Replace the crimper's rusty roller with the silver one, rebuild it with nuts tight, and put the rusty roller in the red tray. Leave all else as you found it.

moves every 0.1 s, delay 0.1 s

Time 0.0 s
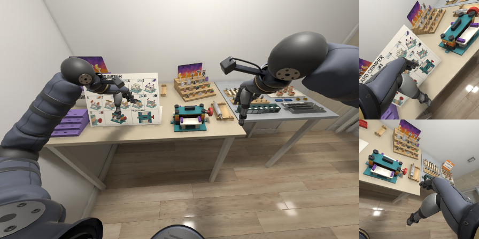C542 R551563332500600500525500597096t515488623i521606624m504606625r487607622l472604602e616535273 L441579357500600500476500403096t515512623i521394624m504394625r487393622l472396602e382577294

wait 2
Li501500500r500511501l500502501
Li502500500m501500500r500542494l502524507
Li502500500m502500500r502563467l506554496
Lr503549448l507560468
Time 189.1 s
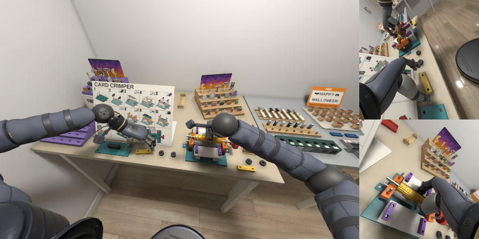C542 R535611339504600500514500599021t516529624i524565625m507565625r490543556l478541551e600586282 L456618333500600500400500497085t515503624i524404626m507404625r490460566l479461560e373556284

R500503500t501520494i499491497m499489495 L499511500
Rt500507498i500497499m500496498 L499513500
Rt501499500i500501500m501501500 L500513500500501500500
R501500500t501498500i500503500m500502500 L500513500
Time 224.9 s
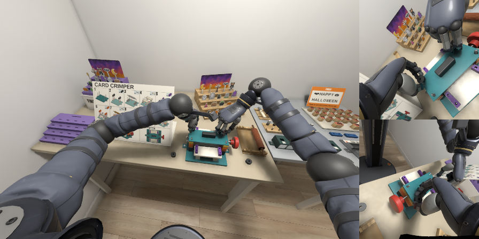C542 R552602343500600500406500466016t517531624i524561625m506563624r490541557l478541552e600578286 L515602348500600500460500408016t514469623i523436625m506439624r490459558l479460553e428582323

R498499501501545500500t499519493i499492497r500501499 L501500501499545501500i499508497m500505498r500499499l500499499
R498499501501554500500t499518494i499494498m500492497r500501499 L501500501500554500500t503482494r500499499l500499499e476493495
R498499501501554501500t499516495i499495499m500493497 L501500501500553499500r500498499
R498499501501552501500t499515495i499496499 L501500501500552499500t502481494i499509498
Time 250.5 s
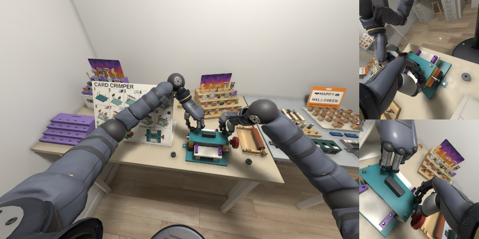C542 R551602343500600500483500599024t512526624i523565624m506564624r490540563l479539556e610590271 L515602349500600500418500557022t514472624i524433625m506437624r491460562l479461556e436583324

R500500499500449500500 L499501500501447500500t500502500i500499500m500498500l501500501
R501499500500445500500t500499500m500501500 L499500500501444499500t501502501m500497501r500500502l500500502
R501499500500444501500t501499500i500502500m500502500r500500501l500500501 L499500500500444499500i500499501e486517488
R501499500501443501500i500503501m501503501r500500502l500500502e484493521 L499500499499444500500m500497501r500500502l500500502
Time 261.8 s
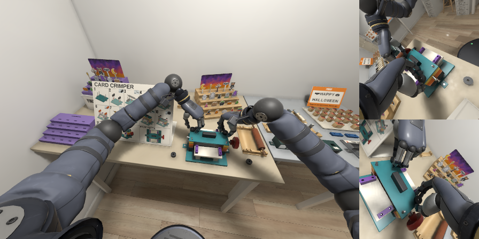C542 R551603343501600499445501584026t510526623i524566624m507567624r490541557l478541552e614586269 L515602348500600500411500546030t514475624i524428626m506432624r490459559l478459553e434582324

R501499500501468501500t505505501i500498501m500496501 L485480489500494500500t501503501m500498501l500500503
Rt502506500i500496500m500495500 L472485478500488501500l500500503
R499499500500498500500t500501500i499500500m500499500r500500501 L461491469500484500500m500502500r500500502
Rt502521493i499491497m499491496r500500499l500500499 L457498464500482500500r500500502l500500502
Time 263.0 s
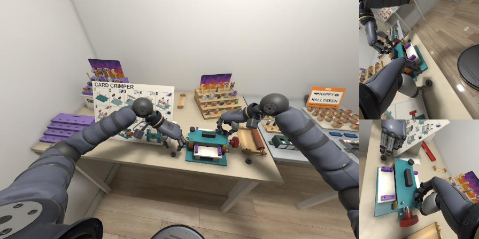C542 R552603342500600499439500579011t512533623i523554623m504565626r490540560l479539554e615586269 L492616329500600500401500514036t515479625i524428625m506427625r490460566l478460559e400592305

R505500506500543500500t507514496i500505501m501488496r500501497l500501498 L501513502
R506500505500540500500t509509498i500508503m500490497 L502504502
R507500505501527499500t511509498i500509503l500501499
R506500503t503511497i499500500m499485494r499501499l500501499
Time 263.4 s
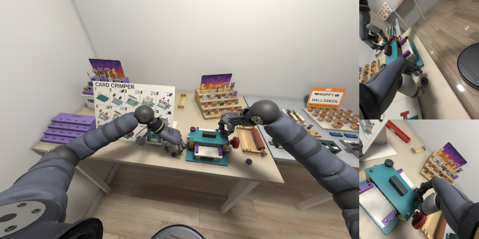C542 R552603343500600500491500600016t516532624i524560624m507566626r490541557l479540551e612587272 L492620329500600500401500514036t515479625i524428625m506427625r490460566l478460559e401593304

R504500501500503500500t501520493i498491497m499486493r499502499
Rt501529488i498486495m499484492l500501500
R502500501t500524491i498489496m499487494 L500500500
R501500501t500508498i500497499m500496499r500499500
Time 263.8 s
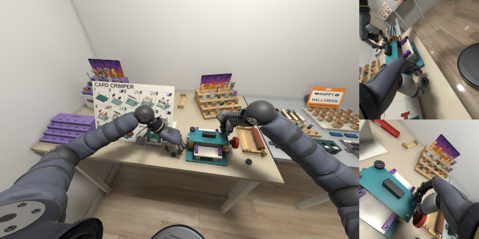C542 R552603343500600500495500600016t518532624i523561625m507563625r490543556l478542551e611587272 L492620329500600500401500514036t515479625i524428625m506427625r490460566l478460559e400593304

R500500501t500499500i500502500m500501500l500499500
R501500501t500498500i500503500m500503500
Rt500497500i500504500m500504500
Rt500496500i500505500m500504500
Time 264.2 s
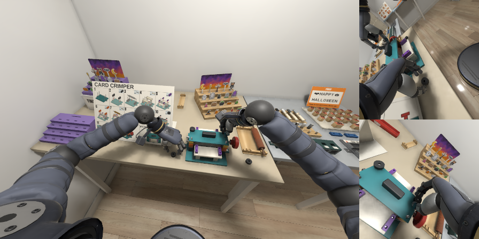C542 R552603343500600500496500600021t519529624i523564625m507565625r490542556l478541551e611587272 L492620329500600500401500514036t515479625i524428625m506427625r490460566l478460559e400593304

R501498500t498494500i500506501m500506500r500498503l500500503
R501490500t497495500r500499506l501499503
R502480498500498500500t497496500i500504500l501499506
R508479493500488500500m499501500r500500503l501500504
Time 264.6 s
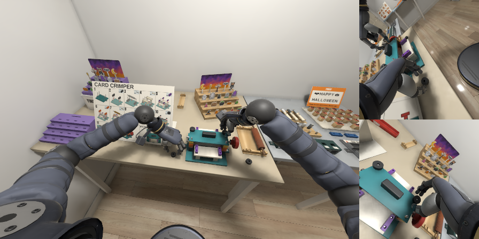C542 R552600343500600500496500600033t516523624i523570626m507571625r490540560l478540554e611585273 L492620329500600500401500514036t515479625i524428625m506427625r490460566l478460559e400593304

R516484486500475500500r500500502l500500503
R524491479500465500500r500500502l500500502
R529497475500459500500r500500502
R531499475500456500500r500500502
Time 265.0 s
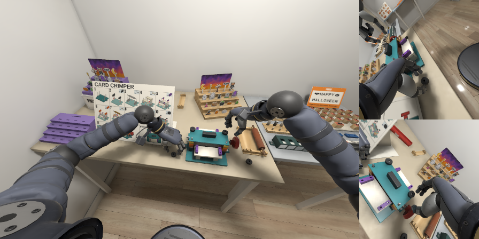C542 R560594336501600500456500590036t515521624i523572625m506572625r490540564l478540558e621582262 L492620329500600500401500514036t515479625i524428625m506427625r490460566l478460559e400593304

R530500475499455500500r500500502l501500501
R529502475499455501500
R527504477500457501500l500499501
R522510481500465500500
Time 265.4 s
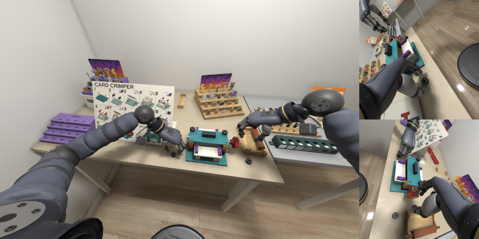C542 R573594325500600500410500543036t515521624i523572625m506572625r490540566l479540559e626581254 L492620329500600500401500514036t515479625i524428625m506427625r490460566l478460559e400593304

R516519486499475500500
R510529492499487500500
R504536496
R501538498
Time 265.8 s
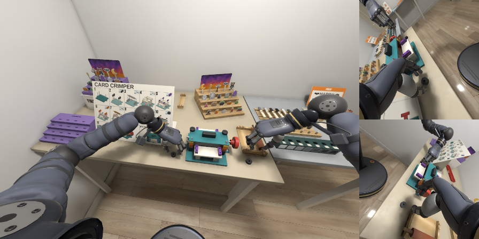C542 R579604320500600501401500513036t515521624i523572625m506572625r490540566l478539560e626585250 L492620329500600500401500514036t515479625i524428625m506427625r490460566l478460559e400593304

R500537500
R500531500
R500523500
R500513500
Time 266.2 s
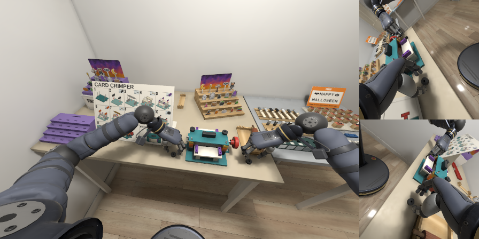C542 R579618320500600500401500514036t515521624i523572625m506572625r490540566l478539560e625589247 L492620329500600500401500514036t515479625i524428625m506427625r490460566l478460559e400593304

hold
hold
hold
R500506500 L500506500
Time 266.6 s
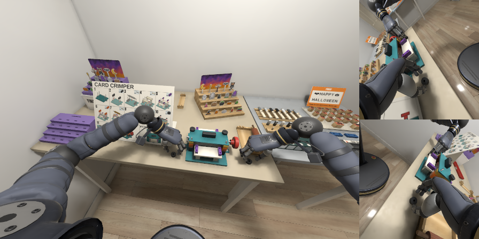C542 R579621320500600500401500514036t515521624i523572625m506572625r490540566l478539560e625590247 L492620329500600500401500514036t515479625i524428625m506427625r490460566l478460559e400593304

R500512500 L500513500
R499514500 L500515499e498502497
R499513500t500504500i500497500m500496500 L500513499t500495499i500503500m500504500
R500508500t500505500i500491500m500495500 L500508500t500494499i500509500m500505500
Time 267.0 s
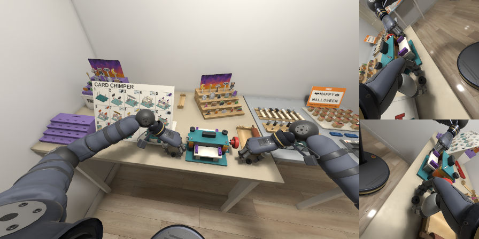C542 R579626320500600500401500514034t515522624i523571625m506571625r490540566l478539560e624592246 L492626329500600500401500514034t515478625i524428625m506428625r490460566l478460559e399594302

Ri500496500m500495500 L500503500t500495500i500506501
Rt500504500i500496500m500495500 Lt500497500i500504500m500505500
R500500500t500503500i500497500 Lt500497500i500502500m500505500
Rt500504500 Lt499500500i500501500m500499500
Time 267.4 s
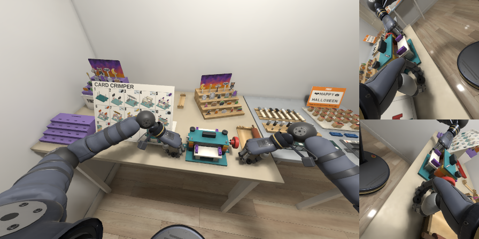C542 R579627320500600500401500514022t515527624i524565625m506564625r490540566l478539560e624592246 L492627329500600500401500514023t515473624i524435625m506435625r490460566l478460559e399595302

Rt500505499m500497499 Lt501490498i499506499m500503499r500500499l501500499
Rt501514496i499494498m500493497r500500498l501501498 Lt502481494i499510497m500508497r500500497l501500497
Rt502522492i498490496m500489495r500500497 Lt502475492i498513496m499511496
Rt502519493m500491496r500500497l501501497 Lt501485495i499509497m499507497r500500497l501500497
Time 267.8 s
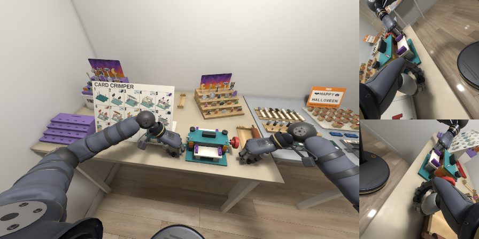C542 R579627320500600500401500514017t516531624i523563625m506563625r490540564l479540558e624592246 L492627329500600500401500514017t515469623i524437625m506436625r490460564l479460557e399595302

R500498500t501514496i499493498m500493498r500500497 L500498500t501486496r500500497
R500489500r500500497l500500498 L500489500r500500497l500500498
R500478500m500493497r500500497l500500498 L500477500i498509497r500500497l500500498
R500466500r500500497l500500498 L500464500
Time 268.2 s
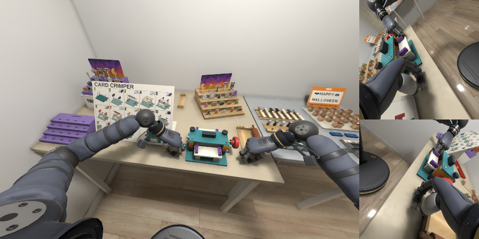C542 R579622320500600500401500514018t516531624i524564625m506563625r490540561l479540555e625591247 L492622329500600500401500514017t515469624i524438625m505437624r490460560l479460554e399593303

R499456500t500512496i499493498r500501497l500501498 L500454500r500499497l500499498
R498451500i499494498m500494498l500501498 L503450501
R494453502499498500500r500501498l500501498 L506452502500497500500
R485463506499487500500t501514496i499493498r500501498l500501498 L511465503500484501500t501485495r499499498l500499499
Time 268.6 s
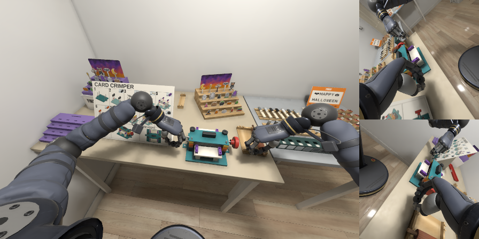C542 R578602321500600500401500513018t515530623i524563625m506563625r490541558l478541553e625584253 L494601330500600500401500512017t515469624i523438625m505437624r490459558l479459552e403586311

R473474510500474500500m499493497e481487543 L515479504500470501500
R461486513500464500500r500501499e476479549 L518490506500461500500
R454495515500459500500t501515496i498492498m500492497r499502499e471470552 L520495507500456499500t502482494i499511497m501507497r500498499
R455499515500460500500t502518494i498491497m500491496e468467548 L523498507500454499500m501508497
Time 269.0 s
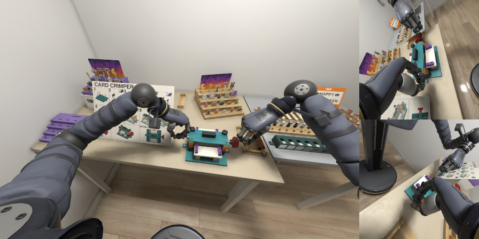C542 R563595326500600500407500463017t515531624i524563625m506563625r490543556l478542551e615575273 L501595332499600500409499459017t515469624i524438625m506436624r490458556l478459551e409583315

R461501514500465500500t502520493i498490497m500490496e467469540 L524499506500454500500t502481493i498512496m500509497
R475506509500476500500e476477526 L524500506500457500500t502482494
R488510504500488500500e489488511 L521501505500462500500t502484496i498510497m500508498e544496516
R496507501501495501500t502518494m500491496e497497503 L515506503500474500500t502486496i498509497m500506498e529494510
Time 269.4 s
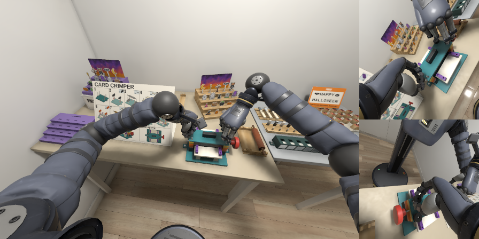C542 R551597330501600499427500431017t516531623i523563625m506562625r489543556l478542551e605565285 L511595335500600499452499412017t514469624i524438625m506437625r490457556l478459551e427582323

R499502500501499501500t501511497i499493498m500494498e499500500 L509509501501486500500t502487496i498508498e513495505
Rt501510497i499494498m500495498 L503507500501494500500t502490497i499506498m500504498l500500499e504498502
R499500500t500510497 Lt501493498i499505499m500502499
Rt500510497i499495498 Lt501495499i499504499
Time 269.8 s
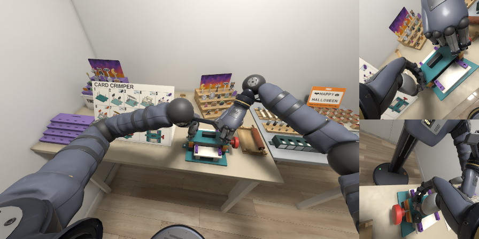C542 R550597330500600500428500430018t516530624i524563625m506563625r489543556l478542551e605565285 L513598335500600500464500407018t515470624i524438625m506436625r490457556l478458551e431581324

Lt501493499r500500501l501500501
Rt501513496i499494498 Li499505498
Rt501514496i499493498m500494497
R500501500m500493497 L499501500500500499500t501494499i499504499
